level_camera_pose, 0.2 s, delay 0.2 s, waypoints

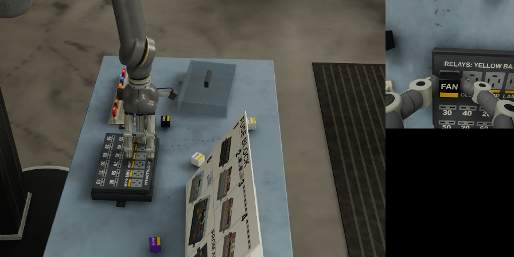R -146 1107 1312, 0 100 0, -5 0 -100, 21, tips 0 -24 175, 30 95 176, 0 21 177, -30 95 176. Camera 2027, 0 64 77, 100 0 0
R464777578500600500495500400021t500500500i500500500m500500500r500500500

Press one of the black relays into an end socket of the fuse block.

R464780578500600500495500400007t500521492m500467485
